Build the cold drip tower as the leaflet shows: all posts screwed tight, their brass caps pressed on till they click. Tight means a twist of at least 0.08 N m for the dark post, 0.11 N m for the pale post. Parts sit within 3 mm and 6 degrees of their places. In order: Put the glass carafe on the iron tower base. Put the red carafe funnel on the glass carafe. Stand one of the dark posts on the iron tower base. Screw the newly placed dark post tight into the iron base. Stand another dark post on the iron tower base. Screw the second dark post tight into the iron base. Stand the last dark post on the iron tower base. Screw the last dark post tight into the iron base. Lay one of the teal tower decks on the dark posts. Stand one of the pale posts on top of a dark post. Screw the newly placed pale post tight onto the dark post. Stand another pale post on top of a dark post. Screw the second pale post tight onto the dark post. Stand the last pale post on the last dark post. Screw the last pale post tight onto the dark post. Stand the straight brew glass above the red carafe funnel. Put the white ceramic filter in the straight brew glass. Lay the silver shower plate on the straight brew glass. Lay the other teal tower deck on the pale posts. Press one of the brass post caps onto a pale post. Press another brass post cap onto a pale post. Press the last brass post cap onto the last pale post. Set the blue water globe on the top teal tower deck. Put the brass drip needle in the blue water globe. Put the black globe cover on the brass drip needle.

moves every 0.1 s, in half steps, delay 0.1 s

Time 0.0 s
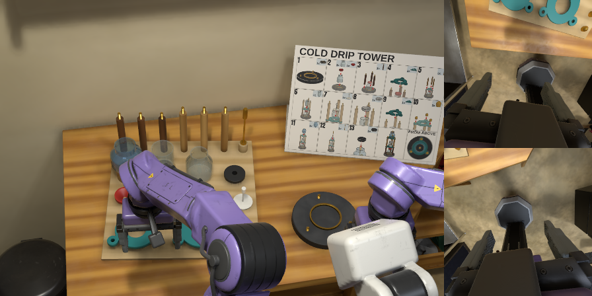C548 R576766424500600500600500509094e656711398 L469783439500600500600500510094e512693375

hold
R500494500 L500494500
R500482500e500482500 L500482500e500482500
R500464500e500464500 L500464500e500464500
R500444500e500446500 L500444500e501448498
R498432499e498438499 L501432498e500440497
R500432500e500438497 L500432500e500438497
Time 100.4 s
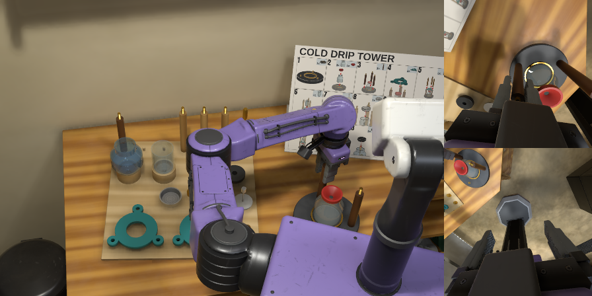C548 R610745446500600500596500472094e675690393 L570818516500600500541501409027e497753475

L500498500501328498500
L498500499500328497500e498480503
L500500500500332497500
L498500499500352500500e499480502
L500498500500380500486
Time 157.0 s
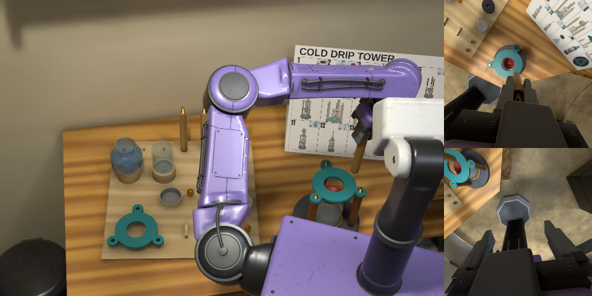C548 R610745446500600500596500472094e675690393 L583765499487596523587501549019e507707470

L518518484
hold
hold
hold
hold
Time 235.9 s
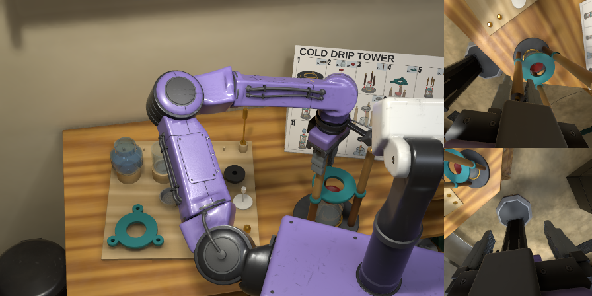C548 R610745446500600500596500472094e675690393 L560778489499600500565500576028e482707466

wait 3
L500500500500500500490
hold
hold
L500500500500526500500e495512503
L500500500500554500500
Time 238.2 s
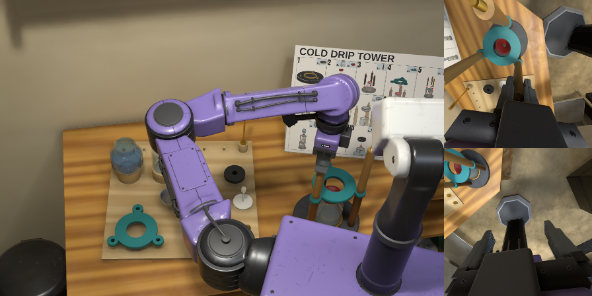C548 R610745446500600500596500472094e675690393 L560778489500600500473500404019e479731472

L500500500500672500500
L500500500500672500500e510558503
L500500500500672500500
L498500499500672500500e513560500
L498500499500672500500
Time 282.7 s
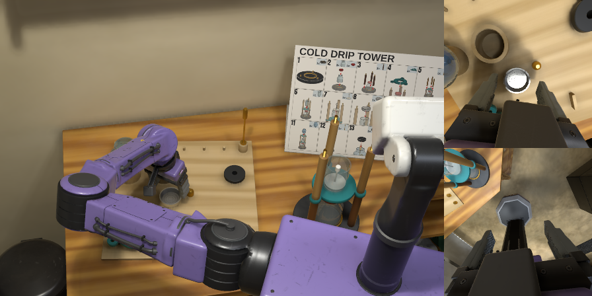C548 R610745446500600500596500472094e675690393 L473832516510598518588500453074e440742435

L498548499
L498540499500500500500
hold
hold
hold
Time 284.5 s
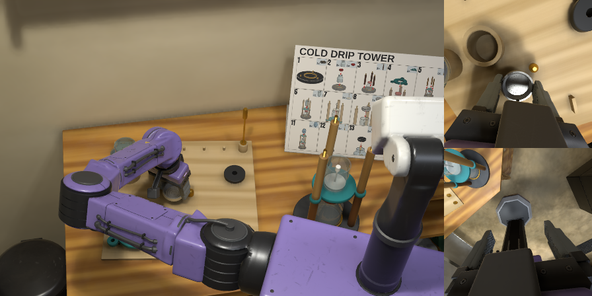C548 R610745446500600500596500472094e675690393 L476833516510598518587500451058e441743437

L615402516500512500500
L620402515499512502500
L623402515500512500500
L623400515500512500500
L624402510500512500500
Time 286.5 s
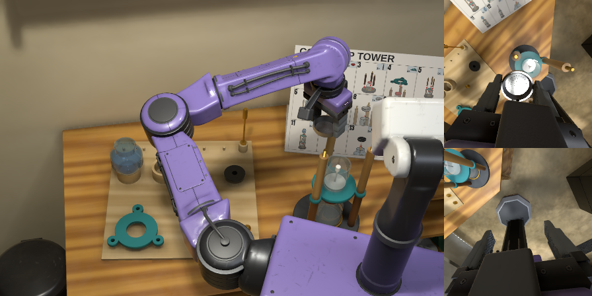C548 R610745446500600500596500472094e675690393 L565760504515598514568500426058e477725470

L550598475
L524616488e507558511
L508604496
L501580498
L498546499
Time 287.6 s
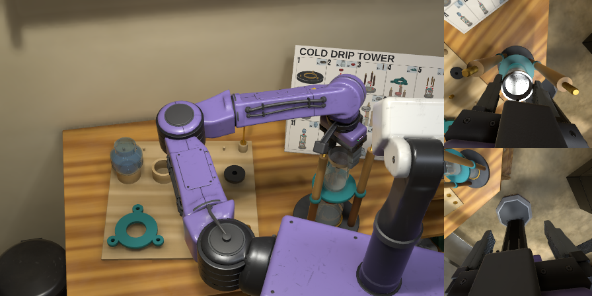C548 R610745446500600500596500472094e675690393 L573781500515598514566500425058e483733474

L499514502501500498500
L499522502
L499526502
L499526502
L500524500
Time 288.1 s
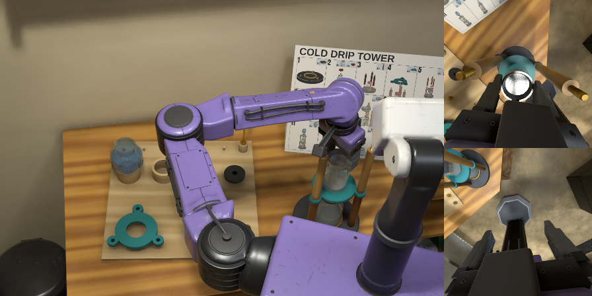C548 R610745446500600500596500472094e675690393 L573784501516598514566500425058e483734474

hold
hold
hold
hold
L500502500500500500510
hold
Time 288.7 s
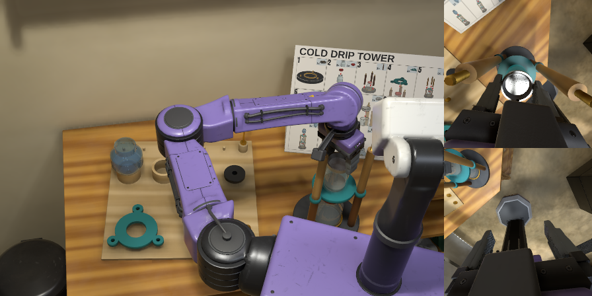C548 R610745446500600500596500472094e675690393 L573786501516598514566500425058e483736474

hold
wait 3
L500486500
L500470500e500494500
L500442500
L500416500
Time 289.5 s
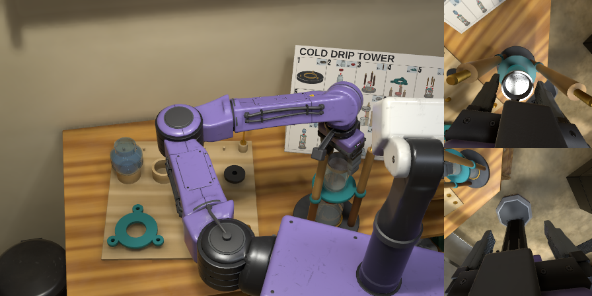C548 R610745446500600500596500472094e675690393 L573785501516598514566500425068e483735474

L500394500
L494388501e504446495
L470420509499498502500e485466490
L439466523498496503500e460492484
L405512537496492502500e433518475
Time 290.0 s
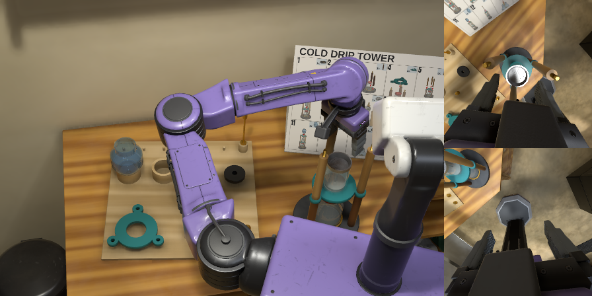C548 R610745446500600500596500472094e675690393 L573768501516598514566500425068e483727473

L383542546495492503497e422530470
L371558549495490503500e417534463
L366564548496490505500e416538458
L366568545496490505500
L367566541495490506500
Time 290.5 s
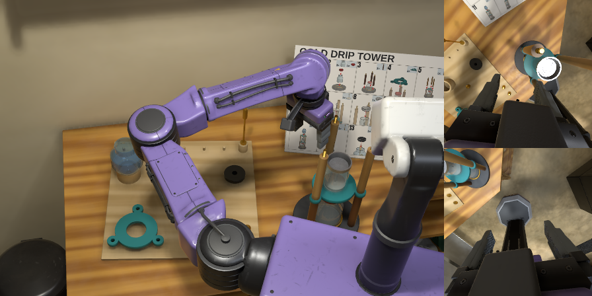C548 R610745446500600500596500472094e675690393 L552774509514598512570499428065e469732467

L363568535495488506500
L363570530495488506496
L360570523496488505500e435524444
L361572513496488505500e440524438
L359570504496490505500e442524434
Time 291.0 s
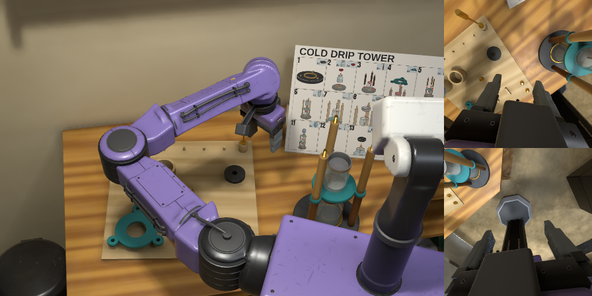C548 R610745446500600500596500472094e675690393 L527787516510599510575499434061e456737458

L360570497493490505500
L361570490493488505500
L362572481493488505496
L363572474496488505500
L365570465496488505500
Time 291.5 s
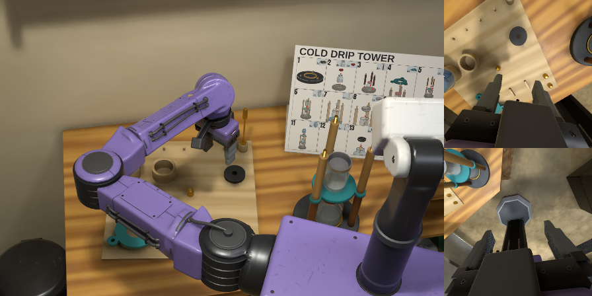C548 R610745446500600500596500472094e675690393 L501800516506600507579499439057e446740445

L365570458496490505500
L369568451495490503497
L369568443495490503500
L373566439495490503500
L374566434495488503500
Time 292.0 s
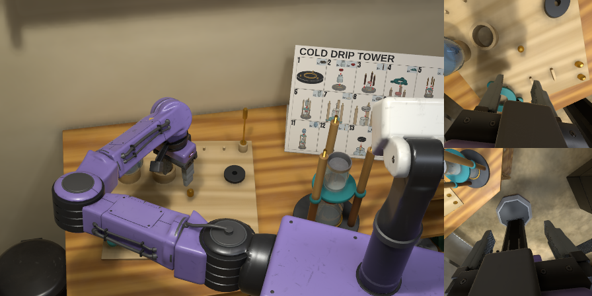C548 R610745446500600500596500472094e675690393 L478812509504600505583499444054e438739432

L376564431495490503497
L382562433495490503500
L393556439495492503500
L414544451496492502500
L439532465498494503500
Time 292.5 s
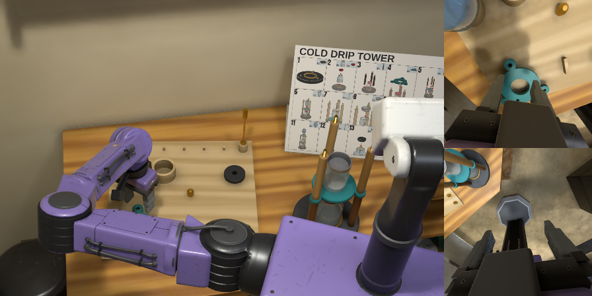C548 R610745446500600500596500472094e675690393 L453826496501600501587499450051e435738420

L463518479
L483510489
hold
hold
hold
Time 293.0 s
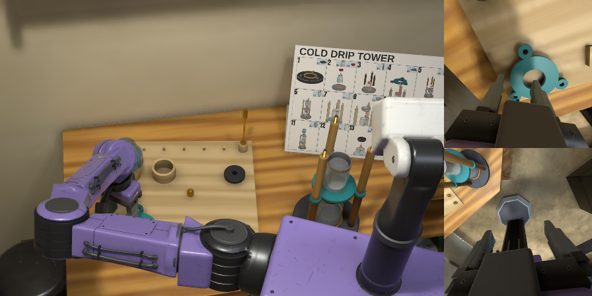C548 R610745446500600500596500472094e675690393 L445830491500600500588500453051e434737417

L500508500
L501518498
L500538497
L500552497
L500554497
L500544500
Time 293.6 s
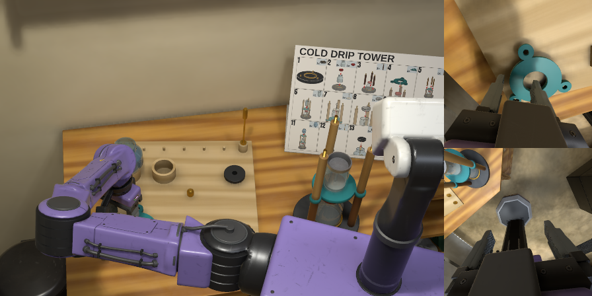C548 R610745446500600500596500472094e675690393 L445834491500600500588500453051e434738418

L500528500500500500500
hold
hold
hold
hold
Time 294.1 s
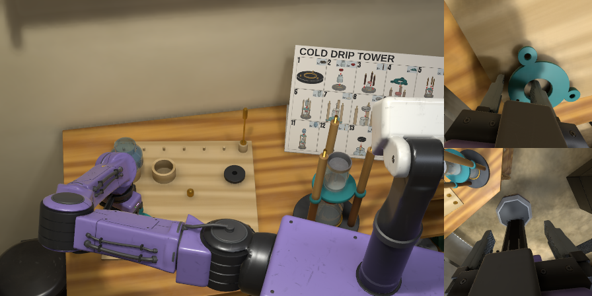C548 R610745446500600500596500472094e675690393 L444840491500600500588500453051e435739421

L500500500500500500474
hold
hold
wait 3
L501486498500500500490
L504470501
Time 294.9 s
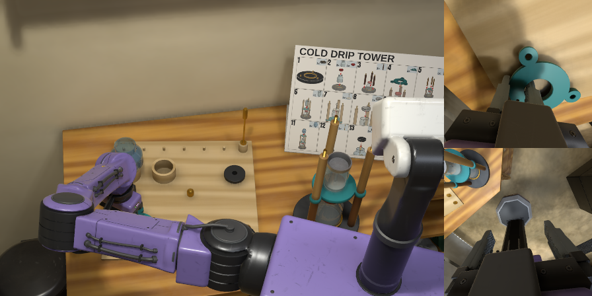C548 R610745446500600500596500472094e675690393 L444840491500600500588500453031e435739421

L522442507500498500500
L543420516
L574408525498496499500
L597404535500494500500
L613404540
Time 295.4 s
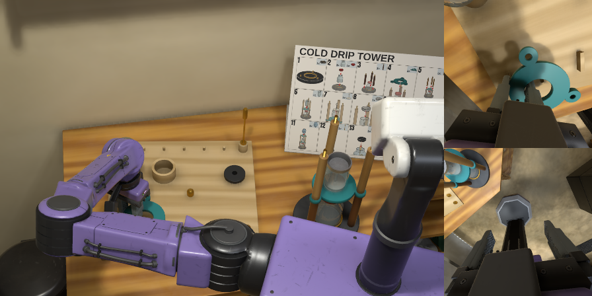C548 R610745446500600500596500472094e675690393 L449830493500600500589500453031e434738418

L622406545500496500500
L625406544498496499500
L625406544498496499500
L626406540500494500500
L626406537
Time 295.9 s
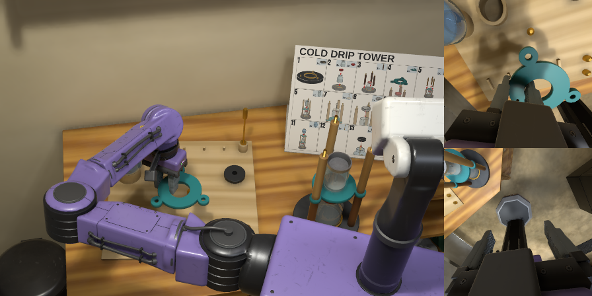C548 R610745446500600500596500472094e675690393 L474811501501600500590499457031e436738426

L628404531500496500500
Re501500498 L627404528500496500500e542502583
L630404523500496500500
L630404518500494500500
L633404512
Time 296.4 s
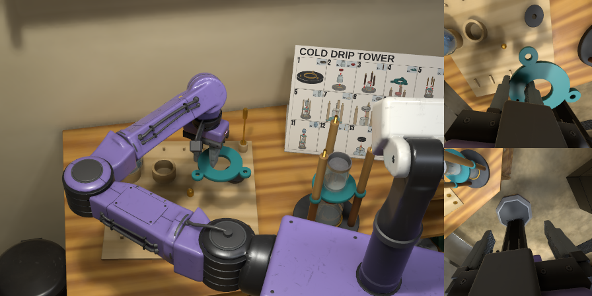C548 R610745446500600500596500472094e675690393 L498793507500600500591500460031e443738441

L632404507500494500500
L631404501
L632404497500496500500
L631404491500496500500e583456570
L631406485500496500500e585454564
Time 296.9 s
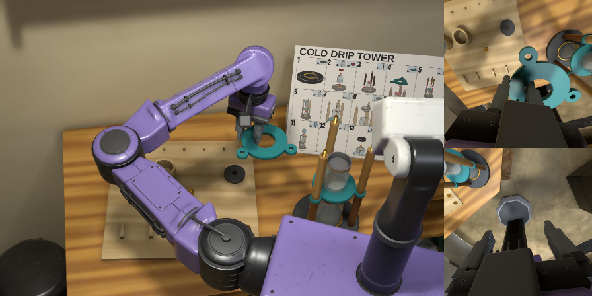C548 R610745446500600500596500472094e675690393 L520776508500600500593500462031e455734457

L630406483501496498500
L632406481501496498500
L633410479501494498500
L633420479e607438535
L620460480498496499500e595466531
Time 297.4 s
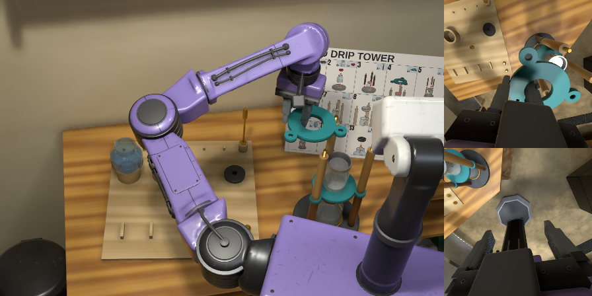C548 R610745446500600500596500472094e675690393 L547757505500600500594500466031e472723468

L602506483498496499500
L570538489
L538548494
L515538497501500498500
hold
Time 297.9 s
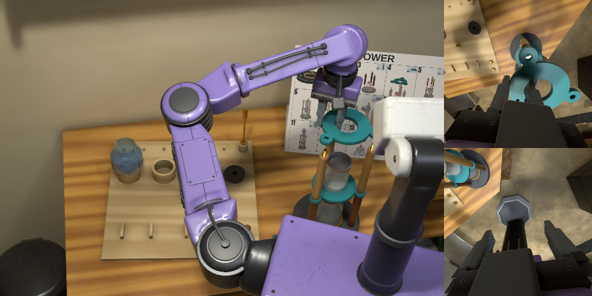C548 R610745446500600500596500472094e675690393 L563758503500600499595500468031e486720473

hold
hold
hold
hold
L500508503
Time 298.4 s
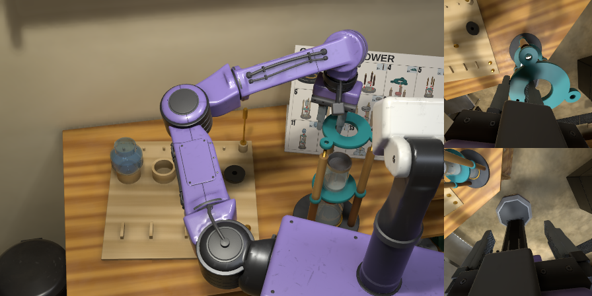C548 R610745446500600500596500472094e675690393 L564760503500600500595500467031e486721473

L500516503500498500500
L503526502
L502530501e499524504
L502534501e499524504
L500534500e493526502
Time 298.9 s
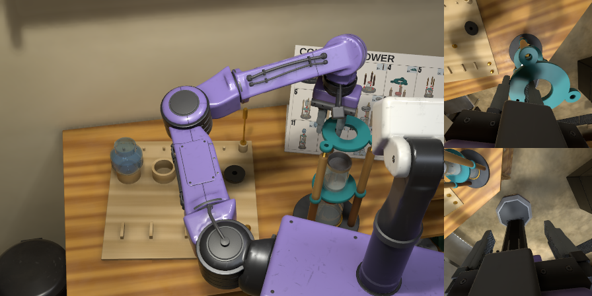C548 R610745446500600500596500472094e675690393 L564763503500600500595500468031e486723473

L500530500
L498526499
L500518500
hold
hold
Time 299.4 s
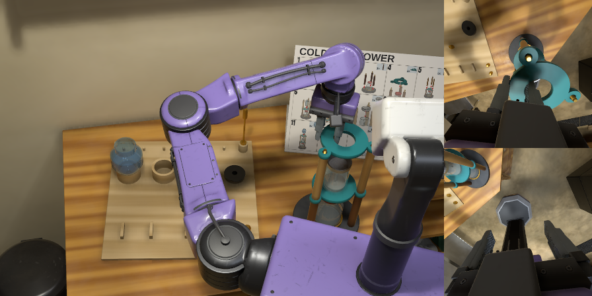C548 R610745446500600500596500472094e675690393 L564769503500600500595500468031e486727474

hold
hold
L500500500500500500513
hold
hold
hold
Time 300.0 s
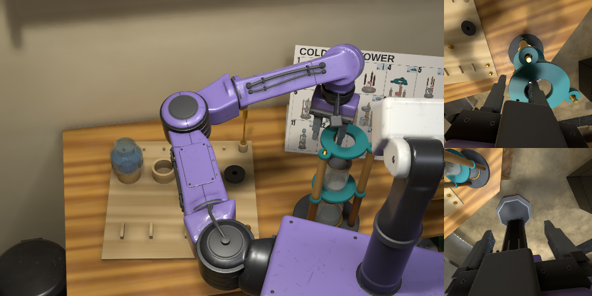C548 R610745446500600500596500472094e675690393 L564770503500600500595500468044e486727474

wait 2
L498486499
L498470499
L489438501
L476420504e489462489
L443446511e458482482
L411492517500500500497e433512478
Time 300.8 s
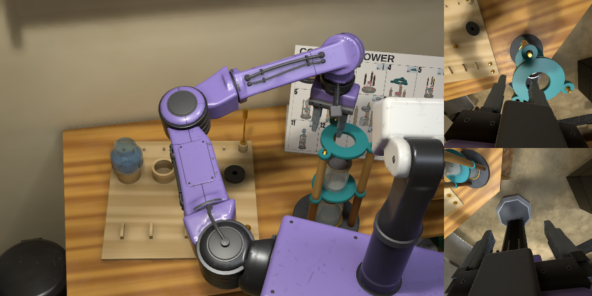C548 R610745446500600500596500472094e675690393 L562761504500600500595500468044e486723473

L386544523e413538472
L376578525e405556466
L376596525e408562461
L380602523e415560456
L383604523e420556453
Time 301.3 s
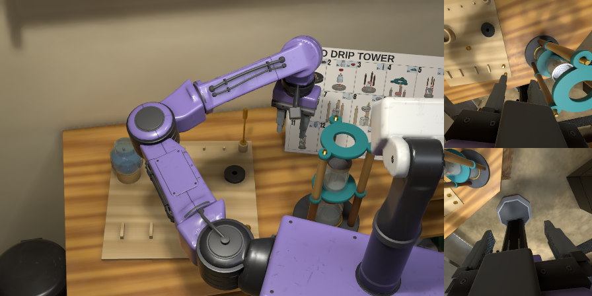C548 R610745446500600500596500472094e675690393 L544768507501600500595499468041e471729468

L383604523499498502497e424550448
L380604523e433544445
L379606522e437540444
L379606522
L380604523
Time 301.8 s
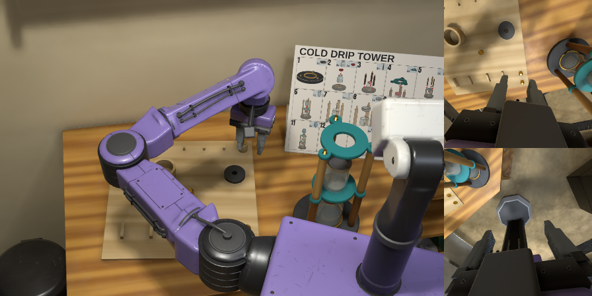C548 R610745446500600500596500472094e675691393 L519790512500600499595499469038e457738458

L380604523
L380604523
L382606525502500501497
L386608523
L404612519
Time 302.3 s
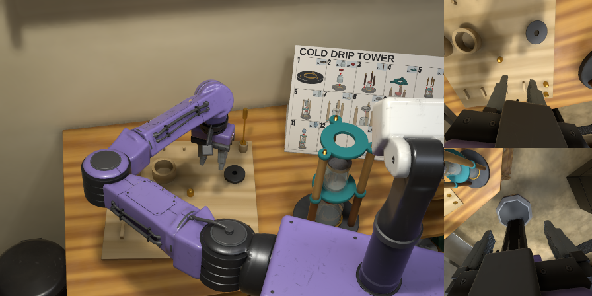C548 R610745446500600500596500472094e675690393 L497810517500600499595500469038e449743450

L426612513e496528489
L453596509
L476574504
L490544503
hold
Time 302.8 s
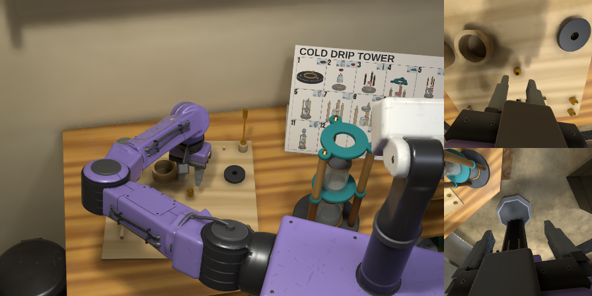C548 R610745446500600500596500472094e675690393 L485829519500600499595500469035e448747448

hold
L500502500
hold
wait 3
L501510498
L503522500
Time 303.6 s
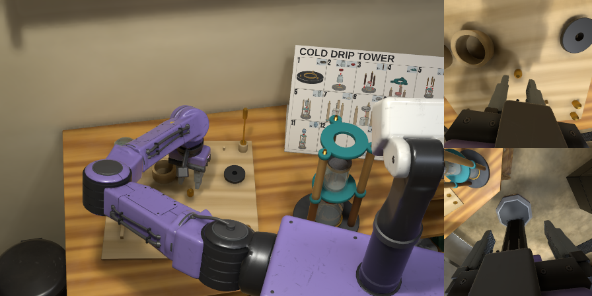C548 R610745446500600500596500472094e675690393 L485831519500600500595500469035e449748448

L503544500
L502558501501500498500
L500560500
L500550500
L500532500
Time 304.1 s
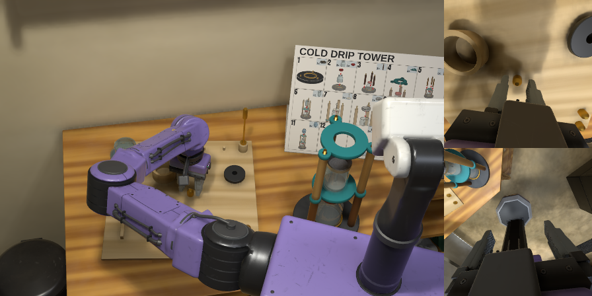C548 R610745446500600500596500472094e675690393 L485839519500600500595500469035e450750450

hold
hold
hold
hold
L500500500500500500477
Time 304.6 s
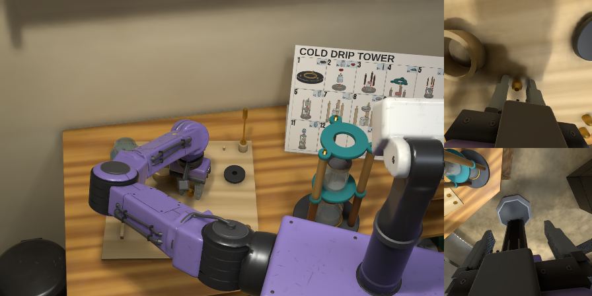C548 R610745446500600500596500472094e675690393 L485842519500600500595500469035e451751451

hold
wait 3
L500498500500500500490
hold
hold
hold
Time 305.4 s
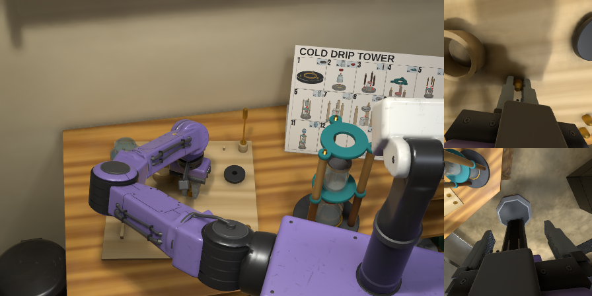C548 R610745446500600500596500472094e675690393 L485842519500600500595500469018e451751451

L500488500
L500472500
L500440500
L498410499
L501380498
L500360497e477466477
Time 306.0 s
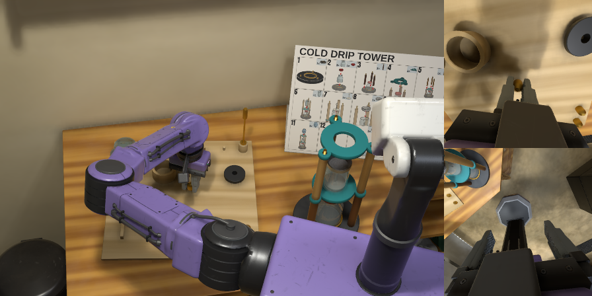C548 R610745446500600500596500472094e675690393 L485833519500600501595500469018e450749449

L501350498e480468480
L500346500
L504344498
L511346496
L533352490
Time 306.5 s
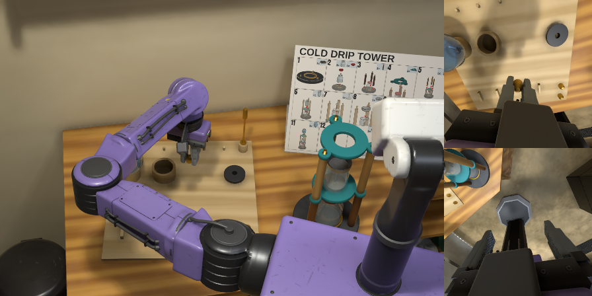C548 R610745446500600500596500472094e675690393 L485805519501600501595500469018e446742445

L557362486
L587382479
L611404475e531484542
L627424470e539488551
L639438469498502499500
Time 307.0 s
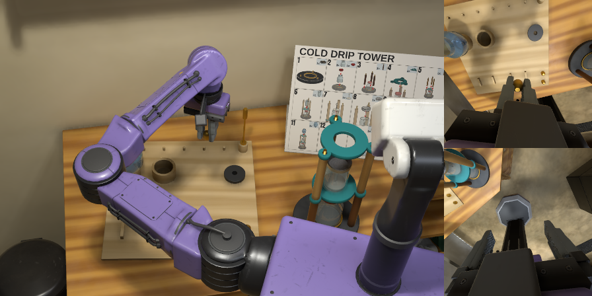C548 R610745446500600500596500472094e675690393 L498782516500600501595500469018e447737448

L641444466
L644448465
L642448464500502500500e567474560
L645450464e579468562
L645450464e586466559
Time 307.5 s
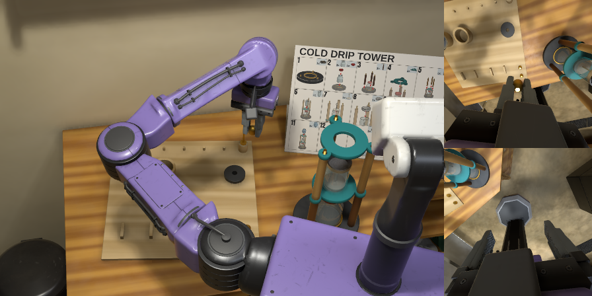C548 R610745446500600500596500472094e675690393 L522773511501600500595499468018e457733459

L644450465e591462556
L642448464e599460552
L642448464e602456544
L642450464e609456539
L644450465e615454531
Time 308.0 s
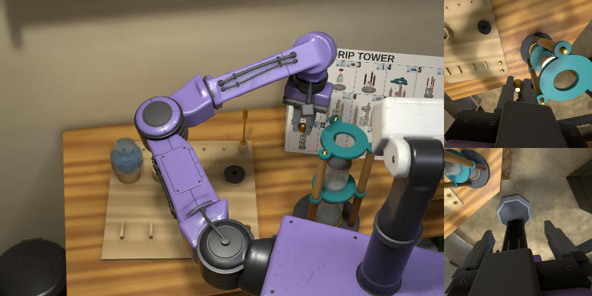C548 R610745446500600500596500472094e675690393 L552762503500600500595500468018e475726469

L644448465e621454524
L642450464e623456515
L635458466e619462507
L623470469e610472502
L588494478
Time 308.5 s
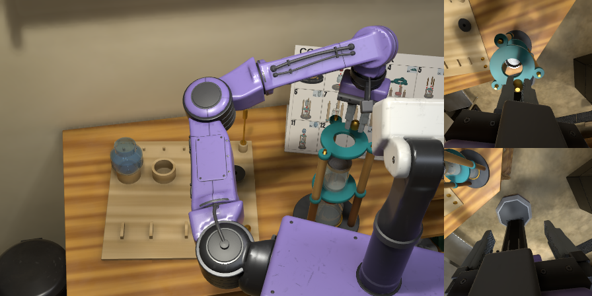C548 R610745446500600500596500472094e675690393 L578753497500600500595500468018e497718474

L555512487
L525518494
hold
hold
hold
